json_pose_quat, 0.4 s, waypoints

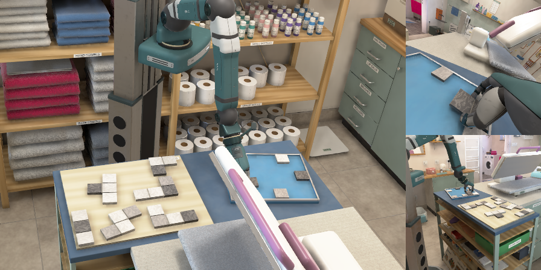R 523 -320 894, 25 15 -96, 52 -86 0, 26, tips 16 19 124, 15 76 125, 6 44 71. Base. Camera 908 -1768 2099, -30 77 -57, 90 42 10
{"arm": {"position": [0.523, -0.320, 0.894], "rotation": [0.041, -0.953, -0.266, -0.142], "gripper": 0.026, "thumb": [0.016, 0.019, 0.124], "index": [0.015, 0.076, 0.125], "middle": [0.006, 0.044, 0.071]}, "base": [0.000, 0.000, 0.000]}

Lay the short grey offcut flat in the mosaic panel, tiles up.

{"arm": {"position": [0.491, -0.332, 0.922], "rotation": [0.042, -0.953, -0.263, -0.148], "gripper": 0.037, "thumb": [0.015, 0.010, 0.124], "index": [0.016, 0.083, 0.125], "middle": [0.006, 0.044, 0.074]}}
